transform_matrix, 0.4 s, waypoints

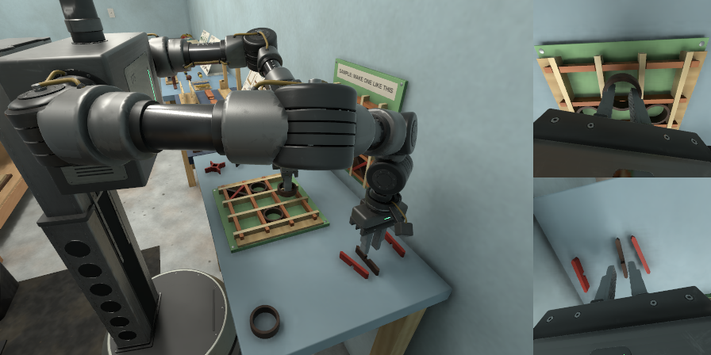R 632 -290 61, 0 0 -100, -98 -22 0, 22. L 492 -19 59, 0 0 -100, -10 -100 0, 24. Base. Camera 335 -702 563, 11 83 -55, 99 -16 -3
right matrix: 0.217 -0.976 -0.004 0.632 -0.976 -0.217 0.000 -0.290 -0.001 0.003 -1.000 0.061; gripper: 0.022
left matrix: 0.995 -0.097 -0.005 0.492 -0.097 -0.995 0.000 -0.019 -0.005 0.000 -1.000 0.059; gripper: 0.024
base: 0.000 0.000 0.000

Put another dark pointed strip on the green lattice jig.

right matrix: 0.220 -0.976 -0.003 0.632 -0.976 -0.220 0.001 -0.289 -0.001 0.003 -1.000 0.031
left matrix: 0.995 -0.096 -0.003 0.491 -0.096 -0.995 0.001 -0.018 -0.003 0.000 -1.000 0.046; gripper: 0.027
